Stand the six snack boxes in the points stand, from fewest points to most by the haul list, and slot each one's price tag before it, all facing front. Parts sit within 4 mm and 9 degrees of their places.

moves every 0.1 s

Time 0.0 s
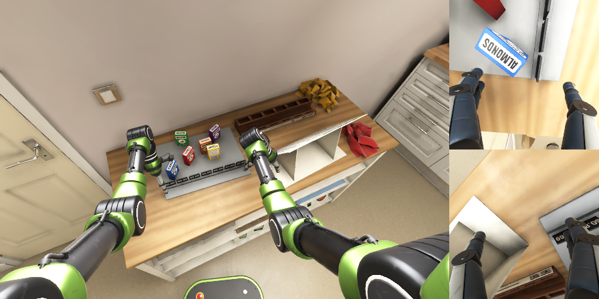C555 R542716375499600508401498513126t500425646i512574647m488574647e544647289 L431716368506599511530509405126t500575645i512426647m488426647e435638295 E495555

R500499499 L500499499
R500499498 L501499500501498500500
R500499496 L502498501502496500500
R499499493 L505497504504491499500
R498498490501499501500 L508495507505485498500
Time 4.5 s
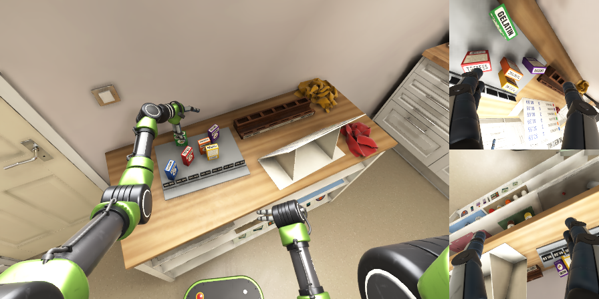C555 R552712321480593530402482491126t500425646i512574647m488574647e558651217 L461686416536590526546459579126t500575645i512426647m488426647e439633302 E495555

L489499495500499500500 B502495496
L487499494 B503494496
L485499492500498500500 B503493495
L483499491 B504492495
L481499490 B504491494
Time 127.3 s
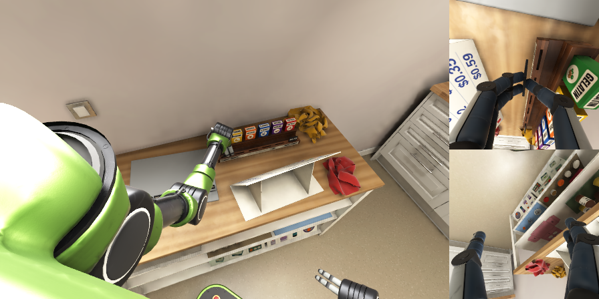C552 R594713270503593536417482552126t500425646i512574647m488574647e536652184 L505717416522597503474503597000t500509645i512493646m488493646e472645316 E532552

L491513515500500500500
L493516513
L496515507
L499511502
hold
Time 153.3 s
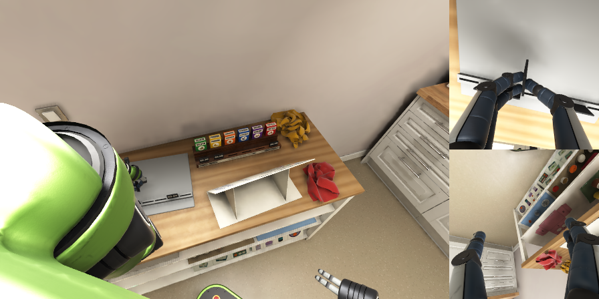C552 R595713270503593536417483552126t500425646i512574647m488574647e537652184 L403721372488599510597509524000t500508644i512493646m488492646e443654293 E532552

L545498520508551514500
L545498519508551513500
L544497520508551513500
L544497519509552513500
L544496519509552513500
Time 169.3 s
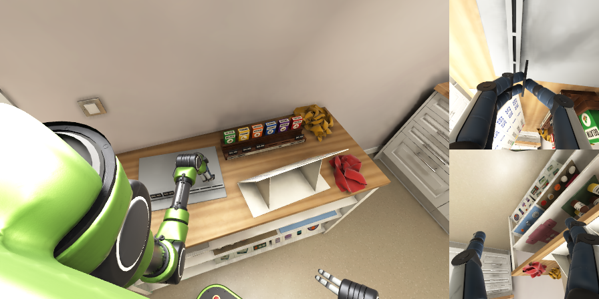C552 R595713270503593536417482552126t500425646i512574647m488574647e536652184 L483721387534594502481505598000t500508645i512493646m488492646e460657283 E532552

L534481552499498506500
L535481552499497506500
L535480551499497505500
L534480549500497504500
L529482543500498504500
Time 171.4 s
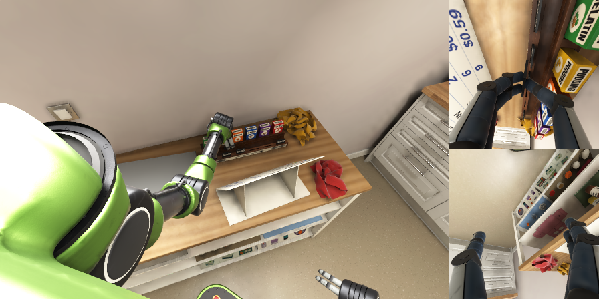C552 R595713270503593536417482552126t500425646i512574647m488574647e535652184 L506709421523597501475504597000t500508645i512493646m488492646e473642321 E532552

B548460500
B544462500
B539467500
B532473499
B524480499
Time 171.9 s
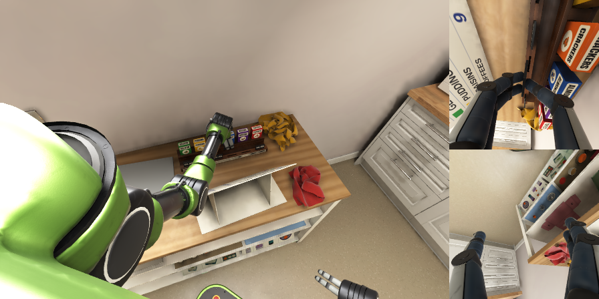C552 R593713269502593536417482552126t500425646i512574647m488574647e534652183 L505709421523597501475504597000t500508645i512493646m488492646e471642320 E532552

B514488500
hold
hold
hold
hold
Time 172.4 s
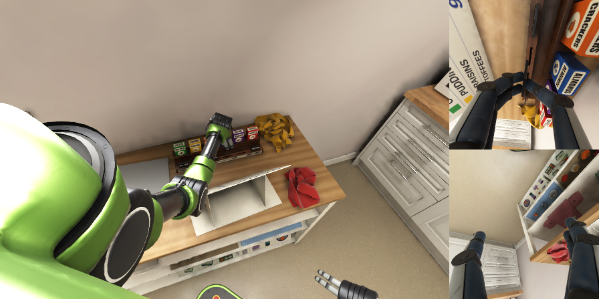C552 R594712269503593536417483552126t500425646i512574647m488574647e536652183 L506709421523597502475504597000t500508645i512493646m488492646e474642321 E532552

hold
hold
hold
hold
hold
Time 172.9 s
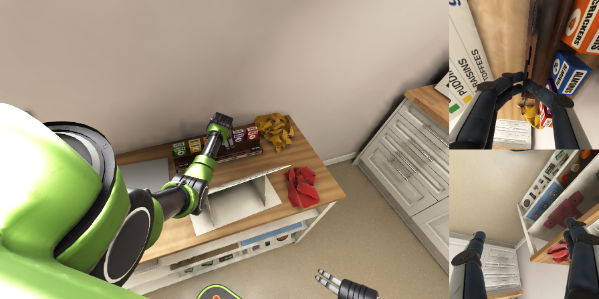C552 R594713269503593536417482552126t500425646i512574647m488574647e535652183 L506709421523597501475505597000t500508645i512493646m488492646e473642321 E532552

hold
hold
hold
L499502500
L498507499
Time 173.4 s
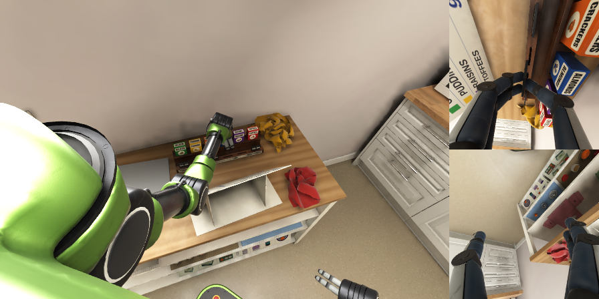C552 R595713270503593536417482552126t500425646i512574647m488574647e536652184 L506710421523597501475505597000t500508645i512493646m488492646e473642321 E532552

L496515499
L495522499
L495526499
L497527499
L499522499
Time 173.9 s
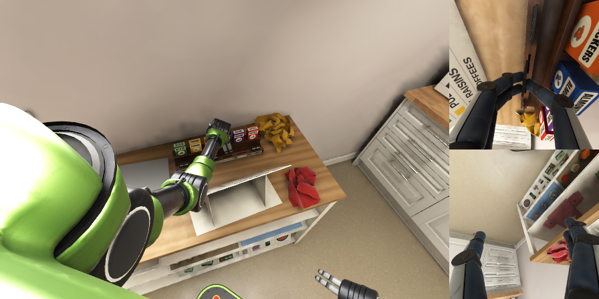C552 R595713270503593536417482552126t500425646i512574647m488574647e536652183 L504719421523597501475505597000t500508645i512493646m488492646e473641323 E532552

L500516499
hold
hold
hold
hold
L501501500500499500500
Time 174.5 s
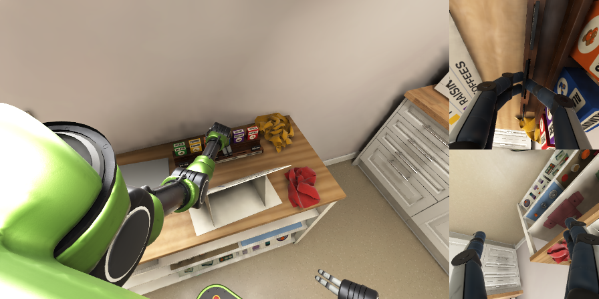C552 R594713270503593536417482552126t500425646i512574647m488574647e536652183 L504723421523597501475504597000t500508645i512493646m488492646e474639325 E532552

L503503502501498500500t500489495m500510496
L504504503501498500500
L503504502501498500500
L502504501
L500504500
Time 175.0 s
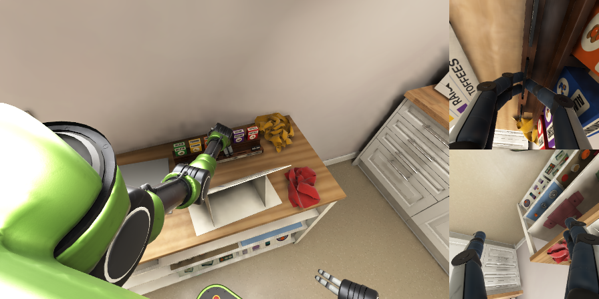C552 R594713270503593536417482552126t500425646i512574647m488574647e536652183 L505725423523597503472504596000t500508645i512493646m488492646e475638327 E532552

L500504499
L500503499
L501502499
L501502499500500499500
L500504499501500496500
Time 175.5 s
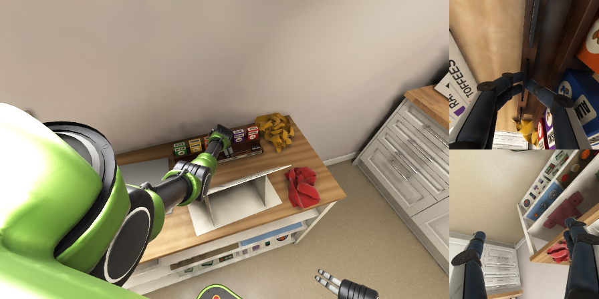C552 R594713270503593536417482552126t500425646i512574647m488574647e536652183 L506727423523597503472504596000t500508645i512493646m488492646e475636328 E532552

L498506499502501493500
L496507497503501490500
L495506497503501490500
L495504498503500492500
hold
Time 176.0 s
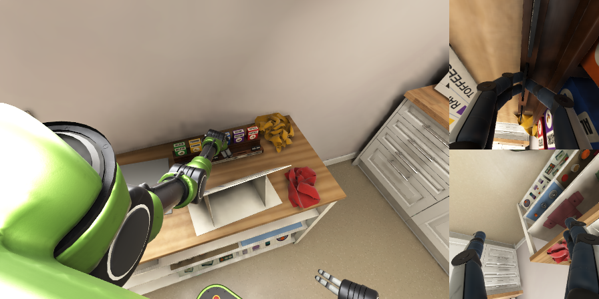C552 R595713270503593536417482552126t500425646i512574647m488574647e536652183 L505730423535593506474504596000t500508645i512493646m488492646e472638327 E532552

hold
L500499499500500500500
hold
Lt500492497i500508497m500507497
Lt500497499i500503499m500503499
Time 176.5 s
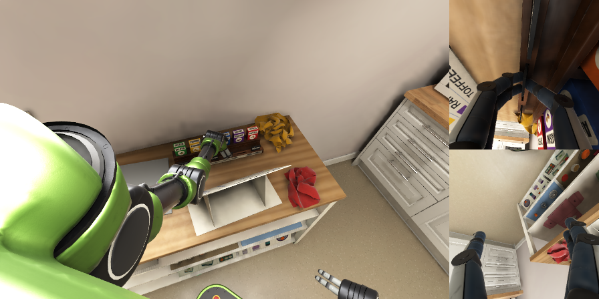C552 R594713270503593536417482552126t500425646i512574647m488574647e536652184 L505730423536593506474504596000t500508645i512493646m488492646e472638327 E532552

Lt500501500i500499500m500499500
Lt500502500i500498500m500498500
Lt500503500i500497500m500497500
Lt500504500i500496500m500496500
L500499499
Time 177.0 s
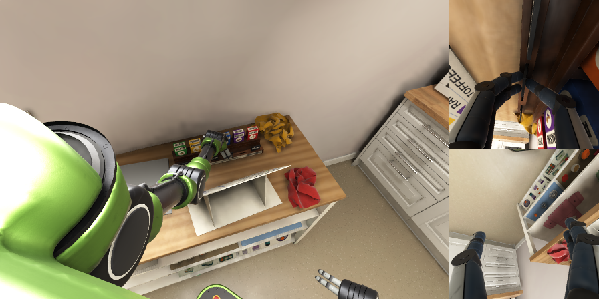C552 R594713270503593536417482552126t500425646i512574647m488574647e536652183 L505730423536593506474504596006t500512645i512489647m488489646e472638327 E532552

Li500497500
L500498499i500498500m500498500
L500494499t500501500
L499488499i500499500
L498481498499498500500
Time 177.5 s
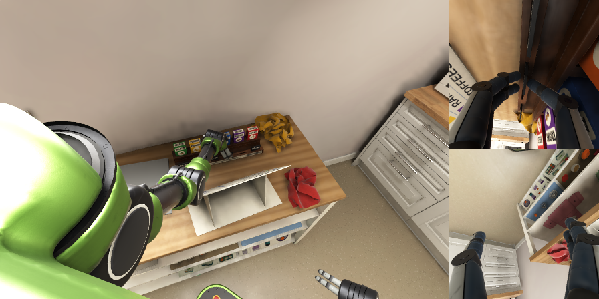C552 R594713270503593536417482552126t500425646i512574647m488574647e536652183 L505729423536593506474504596011t500515645i512486647m488486646e471639326 E532552

L496476496498496499500
L489477494495489496500
L481481492491482493500t500503500i500497500m500498500
L471486489487472490500
L464490487483465489500i500498500
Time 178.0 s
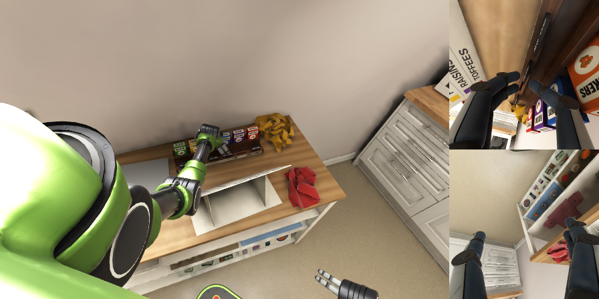C552 R594713270503593536417482552126t500425646i512574647m488574647e536652184 L499720421542591505456515588015t500517645i512484647m488485646e468643320 E532552

L457492486481458488500
L454493485481455487500
L452494484481452488500
L452496482482452488500
L453498480483451488500
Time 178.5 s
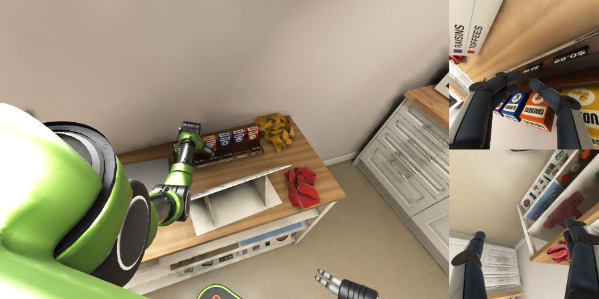C552 R595713270503593536417482552126t500425646i512574647m488574647e536652183 L480717415553584513418546535017t500518645i512484647m488484647e461646316 E532552

L454500478484451488500
L454501477485450489500
L455502476485450489500
L456503475486450489500
L457503475487449489500
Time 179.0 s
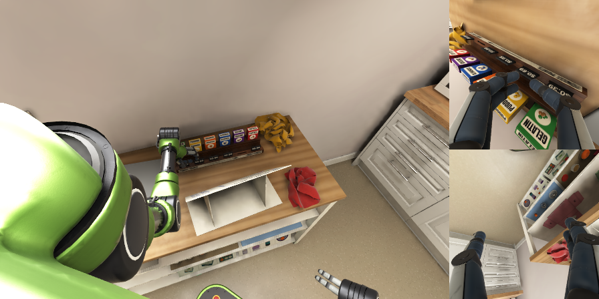C552 R595713270503593536417482552126t500425646i512574647m488574647e536652184 L459718406549580535430560461017t500518645i512484647m488484647e455650308 E532552

L457503474488449489500
L457502474488449489500
L458503474488450489500
L458503474488450489500
L458503474488449489500
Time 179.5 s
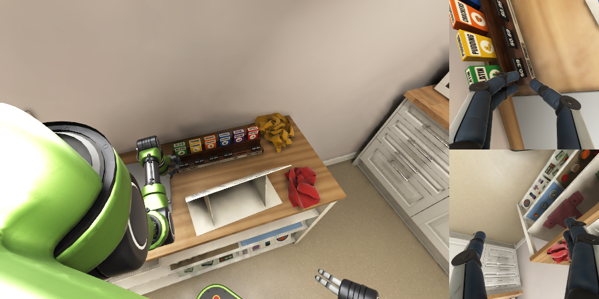C552 R595713270503593536417482552126t500425646i512574647m488574647e536652184 L440720396528582551490555417017t500518645i512484647m488484647e451653300 E532552

L458502474488449488500
L458502473488449488500
L457501474488450488500
L457501473487450488500
L457500474487450488500
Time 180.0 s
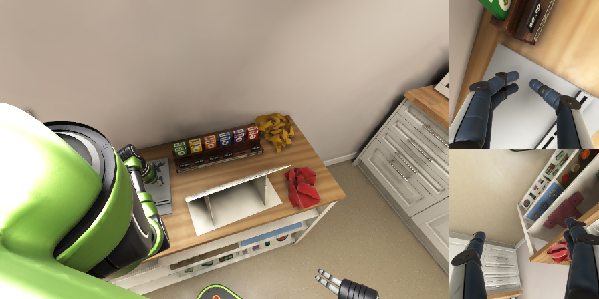C552 R595713270503593536417482552126t500425646i512574647m488574647e536652184 L421721385504588547562535429017t500518645i512484647m488484647e447654295 E532552

L458500474487450487500
L457499474487450487500
L457499474487449487500
L457499474487449487500
L457499474487450487500
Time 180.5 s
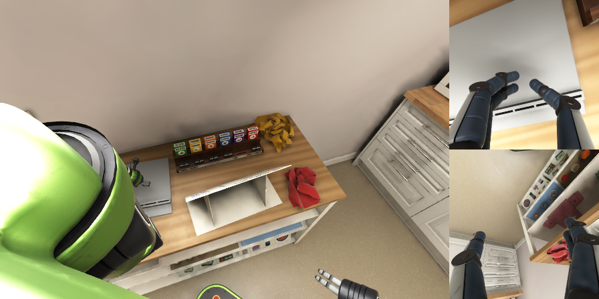C552 R595713270503593536417482552126t500425646i512574647m488574647e536652184 L402721374494596527599509490017t500518645i512484647m488484647e441653294 E532552

L457499473487450486500
L457499473487450486500
L457498473488450486500
L457497473488450486500
L457498473488450486500
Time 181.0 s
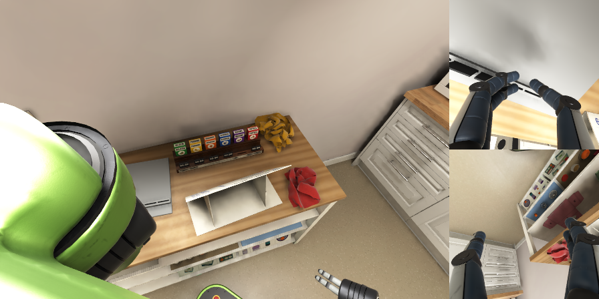C552 R595713270503593536417482552126t500425646i512574647m488574647e537652184 L383721362504600505579494561017t500518645i512484647m488484647e432651294 E532552

L458497473488450485500
L459498473488451485500
L461498473489453486500
L464499475490456487500
L470499479492462489500
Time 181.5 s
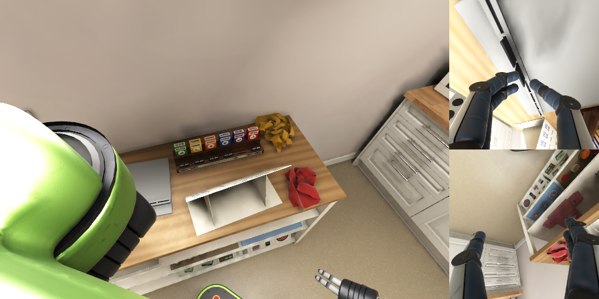C552 R595713270503593536417482552126t500425646i512574647m488574647e537652184 L365721351526597498516498599017t500518645i512484647m488484647e421647293 E532552

L476500483493469491500
L483500488495478494500
L490500491497485496500
L495500495
hold
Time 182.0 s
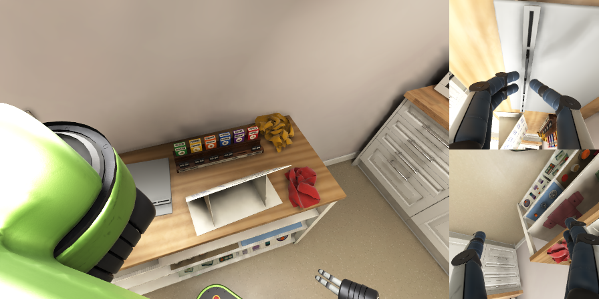C552 R595713270503593536417482552126t500425646i512574647m488574647e537652184 L358721346536593501483505598017t500518645i512484647m488484647e416645292 E532552

hold
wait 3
L501499500
L502499500
hold
hold
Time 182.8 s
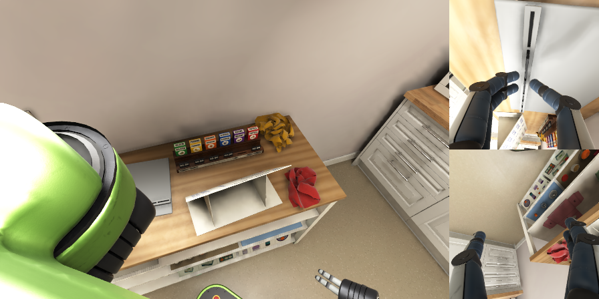C552 R595713270503593536417482552126t500425646i512574647m488574647e537652184 L358721346536593501483505598017t500518645i512484647m488484647e416645292 E532552

hold
L500502499
L500505500
L500511500500499500500
L500516500
L500520499
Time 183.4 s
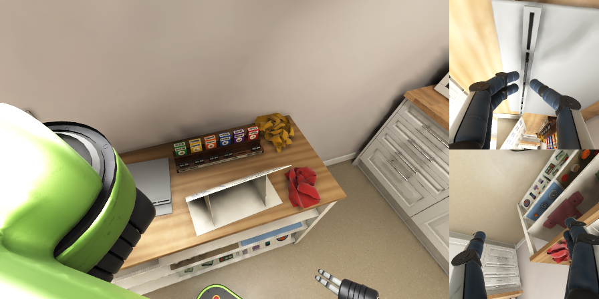C552 R595713270503593536417482552126t500425646i512574647m488574647e537652184 L358725346536593502482505598017t500518645i512484647m488484647e415644293 E532552

L500520499t500498500i500502500m500502500
L500516499t500497499i500503499m500503499
L501511499t500498500i500502500m500501500
L501505499t500497499i500503499m500503499
Lt500500501i500500501m500500501
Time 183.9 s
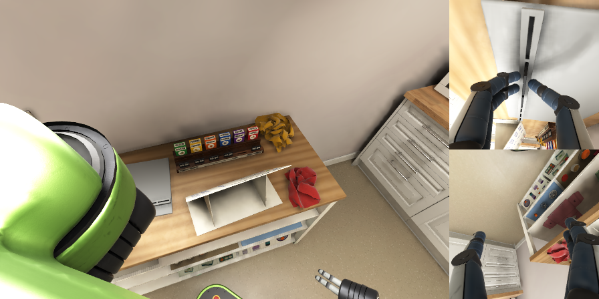C552 R595713270503593536417482552126t500425646i512574647m488574647e537652184 L358731346536593502482505598012t500515645i512486646m488486646e412641294 E532552

Lt500497499i500503499m500503499
Lt500498501i500503501m500503501
Lt500496500i500505500m500504500
Lt500497501i500504500m500504500
Lt500496501i500506500m500505500
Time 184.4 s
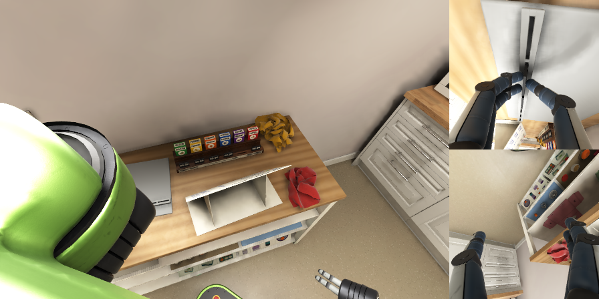C552 R595713270503593536417482552126t500425646i512574647m488574647e537652184 L358731346536593502482505598003t500511645i512491647m488491646e412641294 E532552

Lt500496500i500505500m500505500
Lt500500499i500502500m500505500
Lt500495497i500503498m500503498
Lt500490495i500507496m500505496
Lt500485493i500509495m500507495
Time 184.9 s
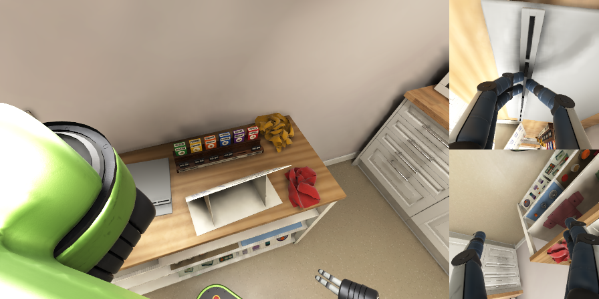C552 R595713270503593536417482552126t500425646i512574647m488574647e537652184 L358731346536593502482505598000t500509645i512493646m488492646e412641294 E532552

Lt500487494m500508496
Lt500488495i500509496
Lm500509497
hold
hold
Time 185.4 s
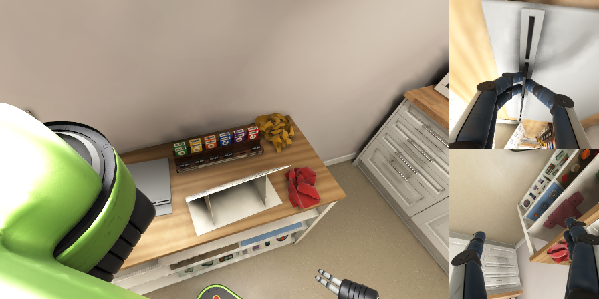C552 R595713270503593536417482552126t500425646i512574647m488574647e537652184 L358731346536593502482505598000t500509645i512493646m488492646e412641294 E532552

L500495500
L501489500
L503483502501503501500
L507479505503508502500
L513482511505516505500
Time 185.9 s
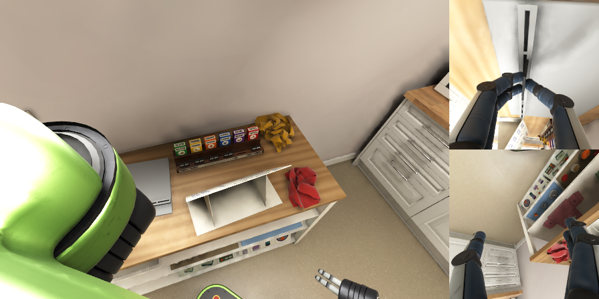C552 R595713270503593536417483552126t500425646i512574647m488574647e537652184 L359726347534594502487503599000t500509645i512493646m488492646e415643293 E532552

L520486516507525508500
L528491521509534511500
L535493524511541512500
L541494525512546513500
L543495525513548513500
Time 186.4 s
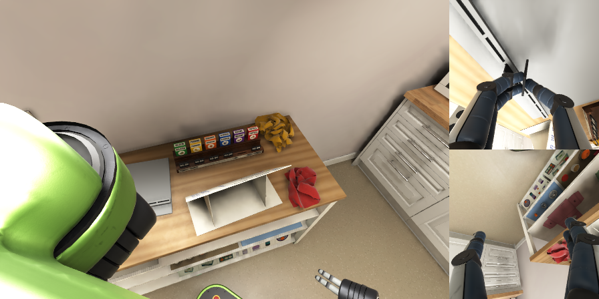C552 R595713270503593536417483552126t500425646i512574647m488574647e537652184 L372722357518598501543491590000t500509645i512493646m488492646e424647294 E532552

L545496524514549513500
L546497524514549513500
L546498524514549513500
L547498524514549513500
L547498523515549513500t500490496i500510496m500510496
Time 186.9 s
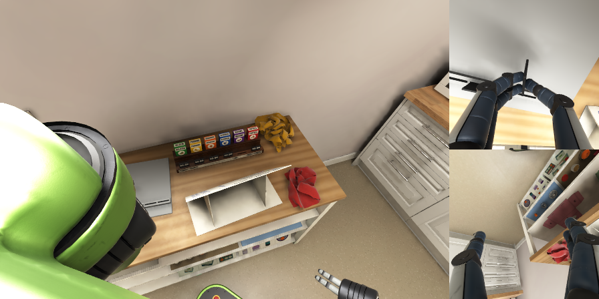C552 R595713270503593536417483552126t500425646i512574647m488574647e537652184 L392722368502599515594493534000t500509645i512493646m488492646e434651295 E532552

L548498523515550512500
L547498523514550512500
L547497523514550512500
L547497523515549512500
L547497522515549512500
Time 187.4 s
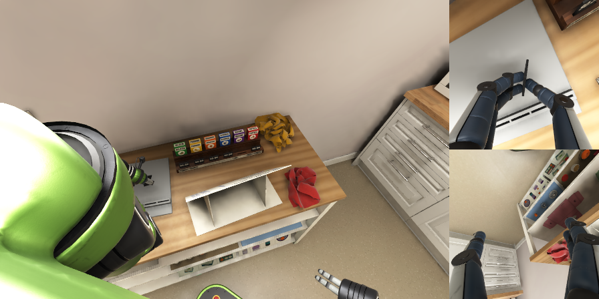C552 R595713270503593536417483552126t500425646i512574647m488574647e537652184 L412721379503593536591512461000t500509645i512493646m488493646e442653295 E532552

L547497522515550512500
L547496522514550511500
L547495522514550511500
L546494522513550511500
L546494522513551511500
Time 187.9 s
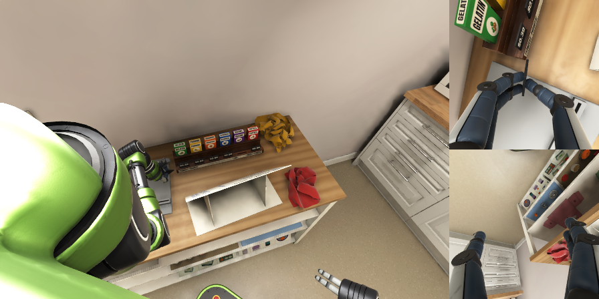C552 R595713270503593536417483552126t500425646i512574647m488574647e536652184 L433719389520586547537538415000t500509645i512493646m488493646e447653298 E532552

L546493522513551510500
L547493521512551510500
L546492521512550510500
L546491521512550511500
L546491520512551510500
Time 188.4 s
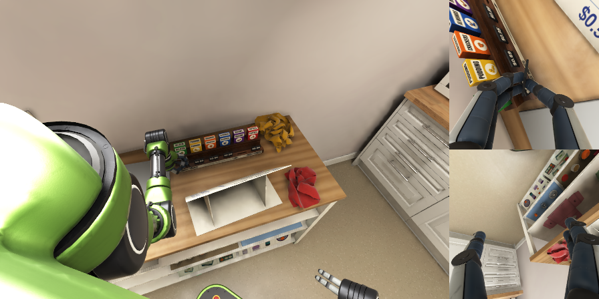C552 R595713270503593536417483552126t500425646i512574647m488574647e536652184 L453716399540583539464554424000t500509645i512493646m488493646e452651305 E532552

L547491520512551511500
L547492519512551511500
L548491519513550511500
L548492517513550511500
L548492517514550512500
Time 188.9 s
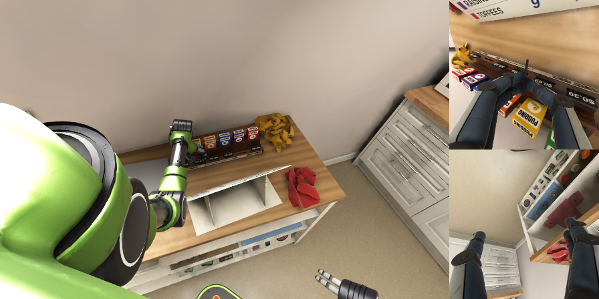C552 R595713270503593536417483552126t500425646i512574647m488574647e536652184 L475713407549585518416552483000t500509645i512493646m488493646e459648313 E532552

L549493516514550512500
L549493515514549512500
L549493514515549512500
L549493513515549512500
L549494512516549512500
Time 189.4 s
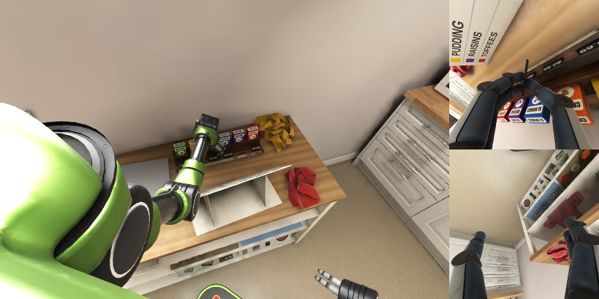C552 R595713270503593536417482552126t500425646i512574647m488574647e536652183 L496711413541591502424532557000t500509645i512493646m488493646e468645317 E532552

L547494511515547513500
L543494509515543512500
L537495507513537511500
L530496505511530508500
L521497504508521506500
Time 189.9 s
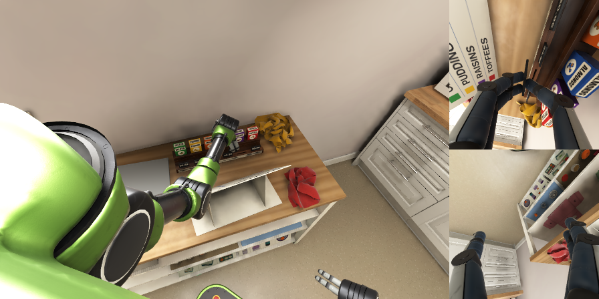C552 R594713270503593536417482552126t500425646i512574647m488574647e536652183 L512709417525597501467508594000t500509645i512493646m488493646e475643319 E532552

L513498502505513504500
hold
L502499500
hold
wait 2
L500499499500501500500
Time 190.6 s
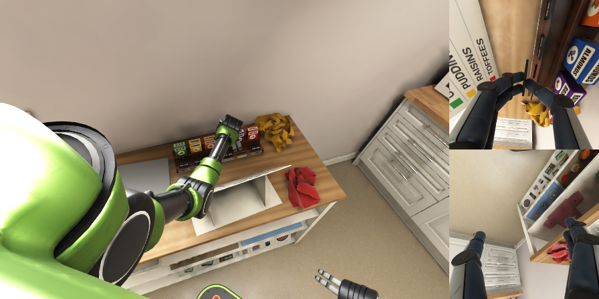C552 R594713270503593536417482552126t500425646i512574647m488574647e536652183 L515709418523597502474504597000t500509645i512493646m488493646e477642319 E532552

B501499500
B507494500
B518485500
B526477500
B527476500
